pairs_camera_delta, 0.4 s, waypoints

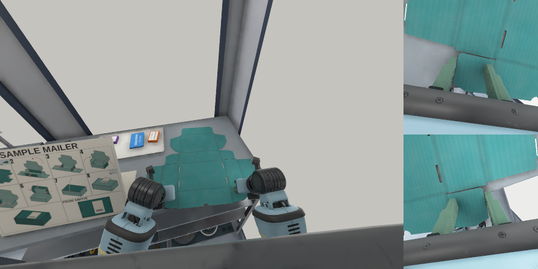R 170 230 605, -12 46 88, 99 0 14, 46. L -145 253 582, 4 45 89, 99 -14 2, 46. Base. Head -5 42. Camera 599, 0 -74 -67

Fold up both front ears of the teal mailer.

R: position x=-24 y=-24 z=-27 rotation rx=+5.3 ry=-0.2 rz=+0.7 grip=-1 | L: position x=+7 y=-12 z=-11 rotation rx=+2.4 ry=+0.2 rz=-0.3 grip=-1 | base forward=+0 left=+0 turn_left=+0.0
